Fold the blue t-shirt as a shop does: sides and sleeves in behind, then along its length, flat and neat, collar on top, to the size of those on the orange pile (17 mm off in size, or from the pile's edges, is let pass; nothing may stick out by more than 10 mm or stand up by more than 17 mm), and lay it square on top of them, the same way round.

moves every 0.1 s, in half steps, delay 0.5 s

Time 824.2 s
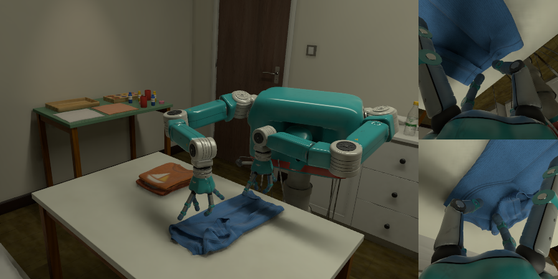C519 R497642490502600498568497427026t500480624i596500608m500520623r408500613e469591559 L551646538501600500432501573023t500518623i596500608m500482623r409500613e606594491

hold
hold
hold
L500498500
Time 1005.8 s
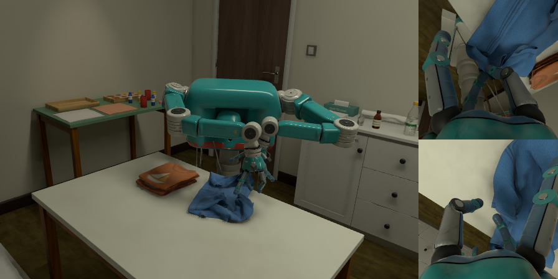C519 R545641528512598485441519578027t500480623i596500609m500520623r404500609e471589563 L543643571467594506457491410000t500504623i576500621m500492621r415500618e633596562

R487496501500504500500 L494498500498504499500
R493496502 L496498501500504500500
R494498500500502500500
L498498499
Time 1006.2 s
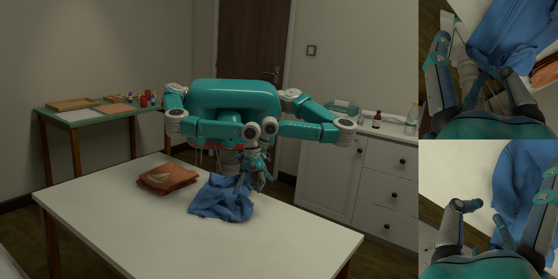C519 R545641528511598485441519579027t500480623i596500609m500520623r404500609e469590560 L543643571466594507456490411000t500504623i576500621m500492621r415500618e633596565

hold
L499496502
hold
hold
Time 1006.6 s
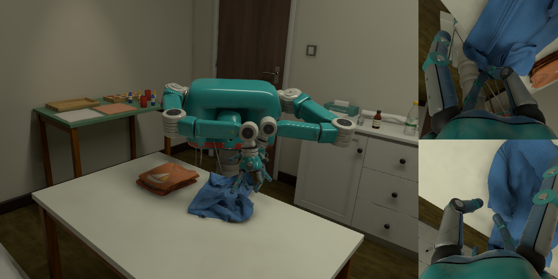C519 R543641528511598485443519580027t500480623i596500609m500520623r404500609e467590559 L541643571467594507454490412000t500504623i576500621m500492621r415500618e632596565

R501498502501498502500t500498500m500502500 B500500500
R505502504503496503500
R509504505505492505500t500499500
R509506505507490506500
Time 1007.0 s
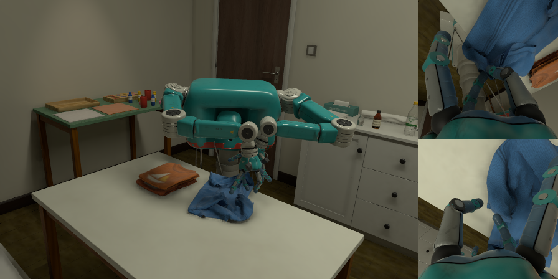C519 R542641528511598485443519580027t500480623i596500609m500520623r404500609e467590559 L541643571466594507454490412000t500504623i576500621m500492621r415500618e631596565

R513508506510488509500
R513510506511486511500
R513512506511486511500
R511514505511484511500
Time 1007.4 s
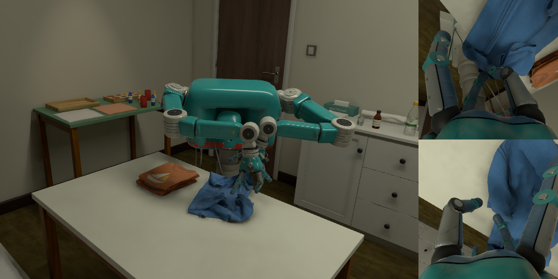C519 R543642528510598486442517579029t500479623i596500609m500521623r404500609e468590559 L541643571466594507454490412000t500504623i576500621m500492621r415500618e631596565

R510514503511482513500
R506514502511484511500
R504516501507492506500
R500516500501498502500
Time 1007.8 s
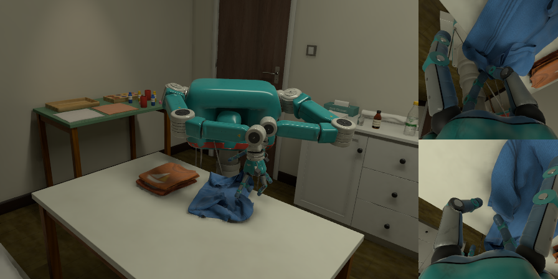C519 R545644529505600494434507574030t500478623i596500609m500522623r404500609e475590560 L541643571467594507454490412000t500504623i576500621m500492621r415500618e631596565

R499516502
R499516502
R499516502
R498516501
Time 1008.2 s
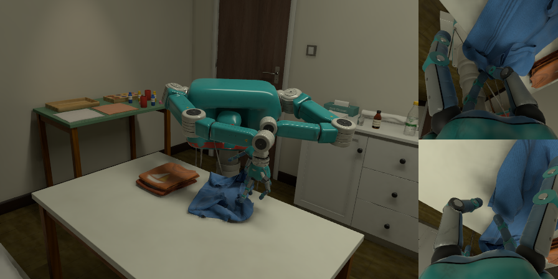C519 R547649530495600504424494565030t500478623i596500609m500522623r404500609e485590563 L541643571466594507454490412000t500504623i576500621m500492621r415500618e631596565

R498514501
R498510501
R497506503
R499504504
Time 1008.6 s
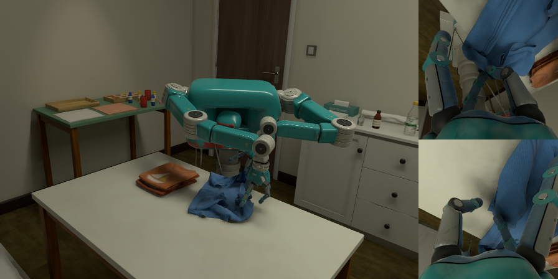C519 R547653530495600505424493565030t500478623i596500609m500522623r404500609e487593564 L541643571466594507454490412000t500504623i576500621m500492621r415500618e631596565

R499502502
hold
hold
hold
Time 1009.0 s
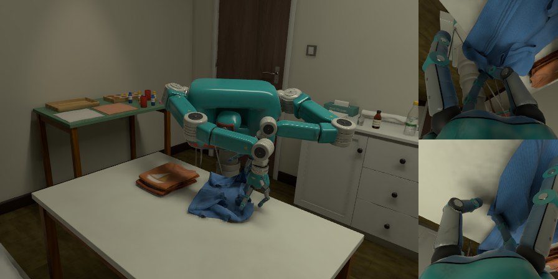C519 R547656530495600504424493565030t500478623i596500609m500522623r404500609e487595565 L541643571466594507454490412000t500504623i576500621m500492621r415500618e631596565

R499498502
R499500502
R499502502
R499504502
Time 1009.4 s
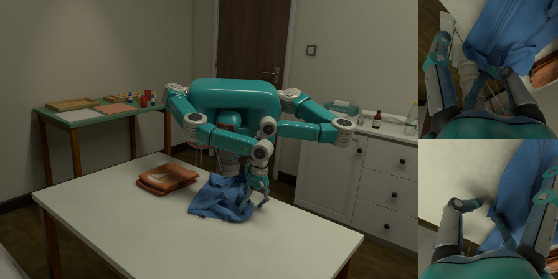C519 R547657530495600504424493565030t500478623i596500609m500522623r404500609e487595565 L541643571466594507454490412000t500504623i576500621m500492621r415500618e631596565

R499504502
R499504502
Rm500500501
hold
